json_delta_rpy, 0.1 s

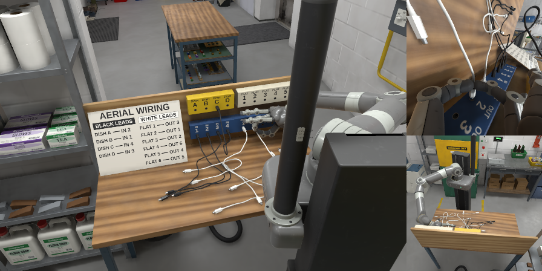R 634 143 83, -8 80 -59, -18 57 80, 0, tips 0 -14 159, 30 116 163, 0 9 161, -30 116 164. Base. Camera -558 301 944, 80 7 -59, 5 -100 -4

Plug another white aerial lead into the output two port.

{"arm": {"position": {"x": 2.7, "y": 0.3, "z": 0.0}, "thumb": {"thumb_x": 0.0, "thumb_y": 1.1, "thumb_z": -0.4}, "index": {"index_x": 0.0, "index_y": -1.3, "index_z": 1.4}, "ring": {"ring_x": 0.0, "ring_y": -0.9, "ring_z": 0.4}}}
